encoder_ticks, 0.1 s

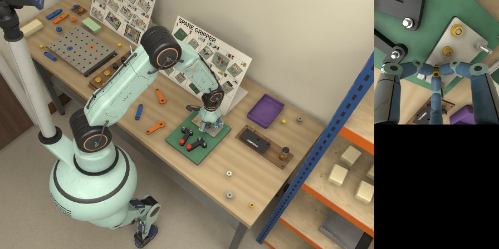R joints 24 36 110 6 28 -30, 409 -195 36, -1 0 -100, 100 1 -1, 11, tips 0 -14 133, 11 7 133, -12 6 133. Torso joints 286. Base. Camera -305 -655 1322, 43 35 -83, 64 -77 0
2324,2462,3298,2119,2364,1703,11,0,-14,133,11,7,133,-12,6,133,286,0,0,2048

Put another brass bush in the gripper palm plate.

2324,2469,3297,2122,2358,1801,0,0,-10,130,4,2,127,-4,2,127,286,0,0,2048
